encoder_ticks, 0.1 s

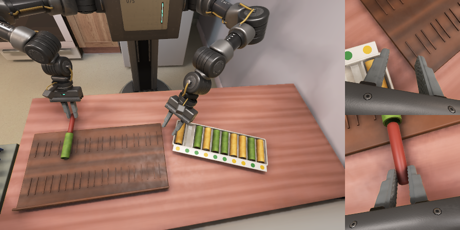R joints 110 59 -115 131 -70 -26 -16, 502 -370 36, 50 -5 -87, -11 -99 0, 17. L joints 105 17 -106 85 -46 5 -69, 661 18 104, 35 -46 -82, -79 -61 0, 41. Torso joints 653. Base. Camera 932 -93 725, -46 19 -87, 21 97 10
3296,2716,744,3534,1252,1749,1871,17,3248,2239,837,3013,1527,2103,1264,41,653,0,0,2048

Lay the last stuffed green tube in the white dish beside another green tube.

3283,2705,755,3476,1272,1764,1825,15,3245,2214,831,2953,1552,2192,1158,41,653,0,0,2048
